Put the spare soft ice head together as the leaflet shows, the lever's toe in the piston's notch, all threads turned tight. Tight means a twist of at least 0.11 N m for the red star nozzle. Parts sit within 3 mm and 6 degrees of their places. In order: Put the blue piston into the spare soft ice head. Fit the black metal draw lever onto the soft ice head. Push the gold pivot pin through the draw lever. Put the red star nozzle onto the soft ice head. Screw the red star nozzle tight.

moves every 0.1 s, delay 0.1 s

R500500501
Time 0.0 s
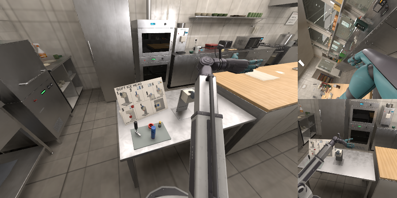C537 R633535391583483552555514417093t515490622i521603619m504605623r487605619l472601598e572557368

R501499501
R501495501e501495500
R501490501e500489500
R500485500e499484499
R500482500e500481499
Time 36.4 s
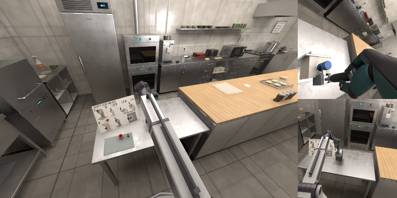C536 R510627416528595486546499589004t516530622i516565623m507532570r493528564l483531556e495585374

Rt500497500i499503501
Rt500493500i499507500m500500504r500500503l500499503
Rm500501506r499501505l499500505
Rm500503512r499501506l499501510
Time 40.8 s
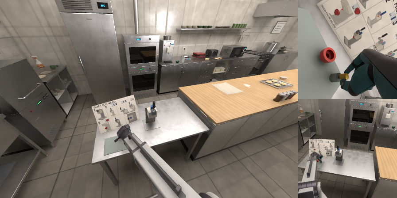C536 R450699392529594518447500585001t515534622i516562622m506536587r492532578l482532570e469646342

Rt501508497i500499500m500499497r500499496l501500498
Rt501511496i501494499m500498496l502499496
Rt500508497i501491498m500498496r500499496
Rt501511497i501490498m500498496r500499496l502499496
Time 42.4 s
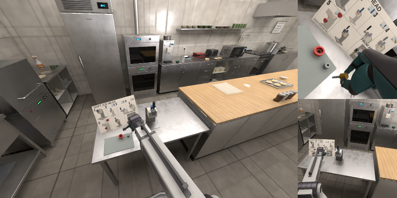C536 R465679388511599494447511584000t515537622i516562622m507532572r492528565l483531557e488626348

R529479496489499516500
R530477497490499517500
R531474499491500517500
R535471501492501517500
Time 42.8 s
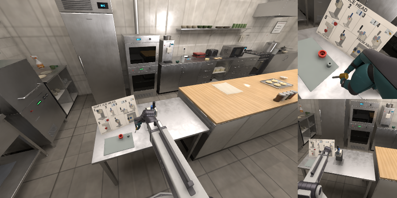C536 R475671386490598481443511582000t515537622i516562622m507533570r492529565l483531557e507621351

R539470502491501517500
R545472503489503515500
R549476505488505512500
R551481507486507508500
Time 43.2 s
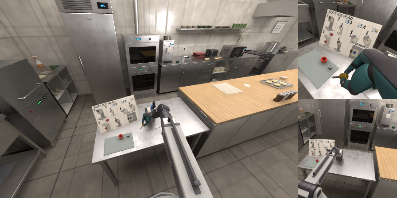C536 R492658386465588468444508582000t515537622i516562622m507533570r492529565l483531557e529615355

R551486509484508505500
R549490513483509505500
R546492517484510506500
R542493524486510508500
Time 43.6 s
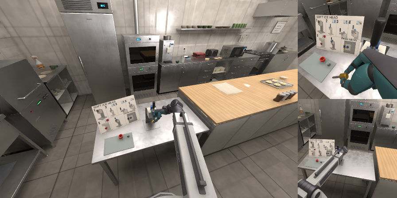C536 R512651389452576455452521585000t515537622i516562622m507533570r492529565l483531557e548612363

R538494529488510511500
R532497536491510513500
R527499541494510514500
R523501544496510515500
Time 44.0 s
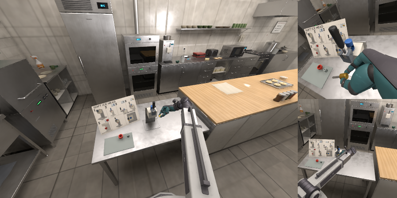C537 R525652397437561452460527588000t515537622i516562622m507533570r492529565l483531557e567619373

R521504543497510515500
R519505540498510514500t502514494i501492498r500500498l501500500
R517504534498509512500
R510503525499507509500
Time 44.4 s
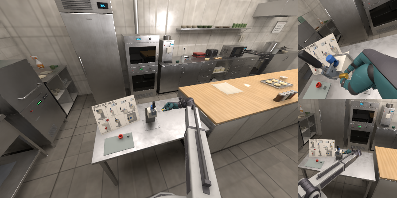C537 R535653417418541460468524592000t515537622i516562622m507533570r492529564l483531557e579628386

R503503516499505507500
R500501507
hold
R500500500501501500500
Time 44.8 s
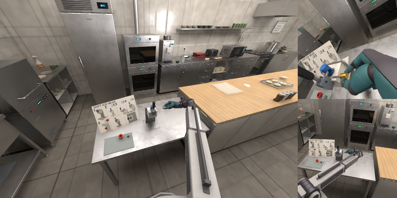C537 R536653423413534464471522593000t516537622i516563622m507533570r492529564l483531556e583633390

hold
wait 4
R500500501
hold
hold
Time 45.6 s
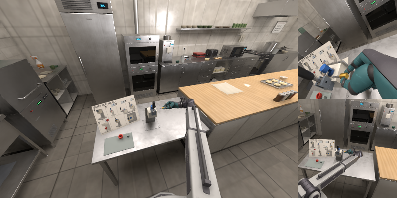C537 R536653423413534465471522593000t516537622i516563622m507533570r492529564l483531556e583633390

R500500500
hold
R498501498
R494503494500502500500
R491504490500503500500
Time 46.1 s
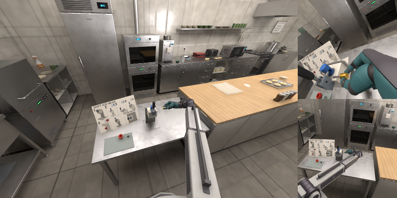C537 R535654422412534466472522593000t516537622i516563622m507533570r492529564l483531556e582633390

R489504489500503500500
R490504491
R492502494
R495501498
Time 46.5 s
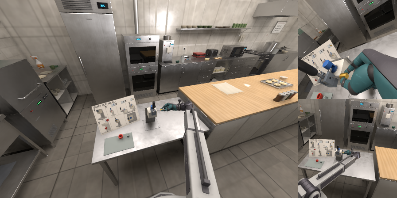C537 R531655418411534469475522594000t516537622i516563622m507533570r492529564l483531556e578634384

hold
hold
hold
R499500500
R498500500
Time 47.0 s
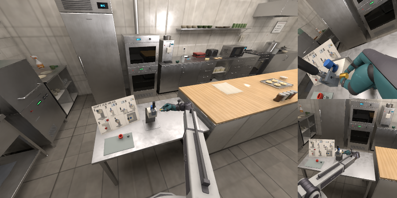C537 R530656418411534469475522594000t516537622i516563622m507533570r492529564l483531556e577635383

R497500500
R497499499
R496499499
R497500499
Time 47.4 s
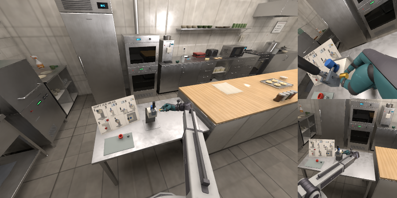C537 R528655417411534469475522594000t516537622i516563622m507533570r492529564l483531556e576634382

R498500500
hold
hold
hold
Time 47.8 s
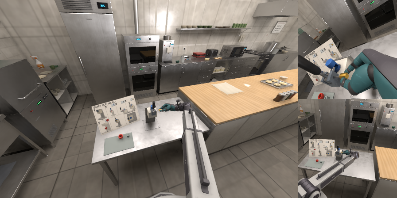C537 R527655417411534469475522594000t516537622i516563622m507533570r492529564l483531556e575634382

R499500500
R497500499
R496500499
R495500499
R494500499
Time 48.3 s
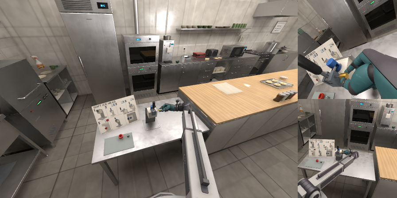C537 R526655417411534469475522594000t516537622i516563622m507533570r492529564l483531556e574634382

R493500498
R492500498
R492500498
R492500498
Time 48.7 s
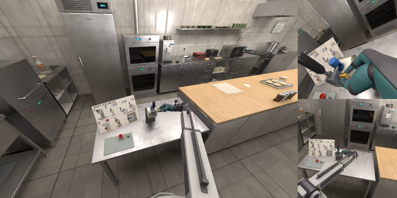C537 R523655416411534469475522594000t516537622i516563622m507533570r492529564l483531556e571634381

R492500498
R495500499
hold
R500500500
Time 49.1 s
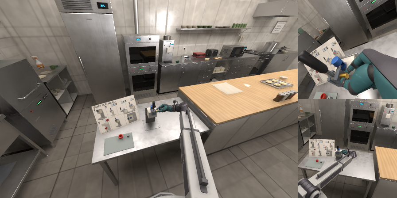C537 R520655415411534469475522594000t515537622i516563622m507533570r492529564l483531556e569634380

hold
Rt501511496i501493499r500500499
R499500500t500504499i500498500
Rt500499500i500501500r499500500l499500500
R498500500r499500500l499500500
Rt500499500r500500499l501500500
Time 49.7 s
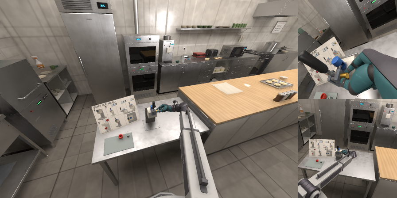C537 R520655415411534469475522594000t515537622i515564622m507533570r492529564l483531556e568634380

R500500500t501499500i500501500r501500500l501500500
Rt501497500i500503501
Rt500491500i499507501m500500504r500500503l500500502
Rm500501506l500500508
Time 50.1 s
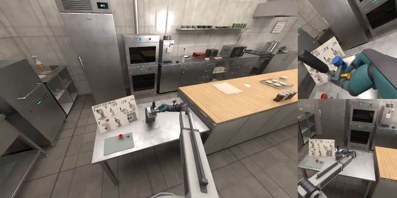C536 R518651417411534469475522594001t516534622i516566623m507533570r493529564l483531556e567630382

Ri500503500m500502511r499501509l500499508
Ri500499500m500502507l500501507
R502500501m499503505l500501504
R511500504m499501505r500501503
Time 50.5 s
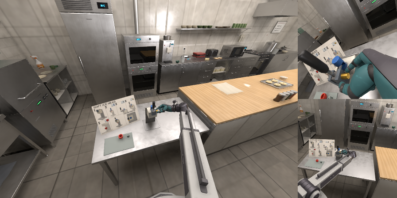C536 R518651417411534469475522594011t515527622i515570623m507535581r492530573l482531565e567630382

R520501504499500500500m500501506r500501503l500501502
R525504490495498501500m500500504r500501503l500501502
R524508472490495502500r499501503l500501505
R518510458486492502500
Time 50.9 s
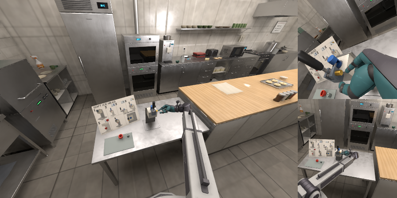C537 R526656414411533467474524593011t515526622i515569623m506536586r492531576l482532567e574635380

R511511451484491503500t500499500l500500502
R502512448483491503500t500495500i500504500l500500501
R493513449484492503500t500492500i500507500
R476516460486494502500t500490500i500510500
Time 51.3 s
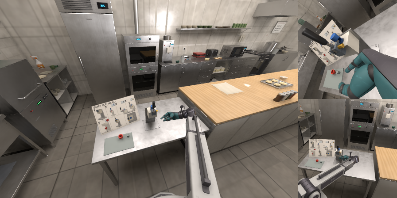C537 R531661391415518450462544581015t515524622i515571623m506536586r491531579l482532570e579639370

R461519473489497501500t500491500i500509500
R452520489494501500500
R449519501499504499500
R448518508502506498500
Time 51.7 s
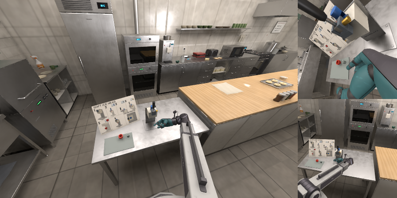C536 R513664384416511447460553574030t515514622i515581623m506536586r491531579l482532570e566642365

R449517512504507498500
R449517514505509498500
R448516515506510498500
R448515515507511497500
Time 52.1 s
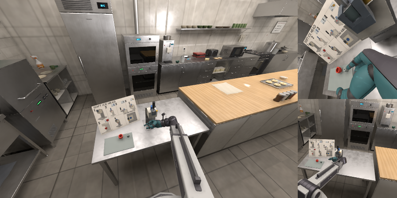C536 R491672389411515456469550581031t515513622i515581623m506536586r491531579l482532570e548647363

R449514514508511497500
R448512514508512498500
R447511513509514498500
R447510512510515498500
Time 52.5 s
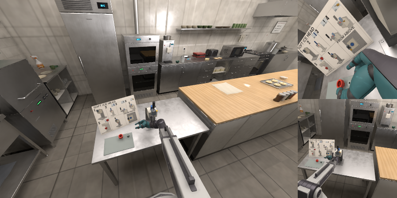C536 R469677396407522472483541590031t515513622i515581623m506536586r491531579l482532570e529651360

R449508510510516498500
R452504509510518498500
R457502507510519498500
R464501504510519498500
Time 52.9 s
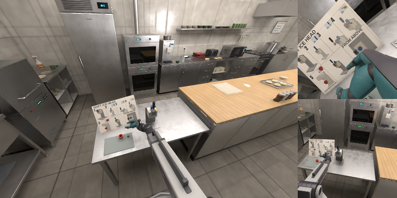C536 R450680400404527494502529596031t515513622i515581623m506536586r491531579l482532570e507655353

R470501502509519497500
R476500500507519496500
R481499499506519496500
R487499497504519496500
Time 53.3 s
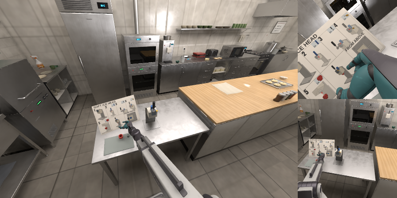C536 R436681402408530526531515594031t515513622i515581623m506536586r491531579l482532570e489657344

R491501495502519495500
R496503492501519493500
R498505489500519492500
R501507485497518492500
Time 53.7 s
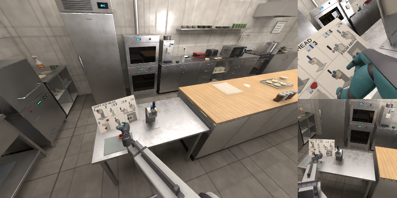C536 R433682400421536550556509582031t515513622i515581623m506536586r491531579l482532570e475657335

R502509481496517491500
R504511476494517490500
R505513473493516490500
R505516473492513490500
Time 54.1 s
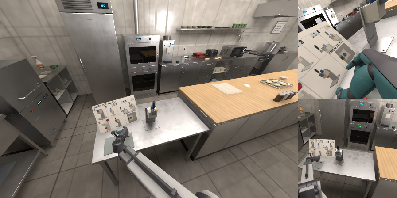C536 R435686392441549565576505565031t515513622i515581623m506536586r491531579l482532570e464656325

R505518475493511490500
R504518482494508493500
R502517489496505496500
R502511496
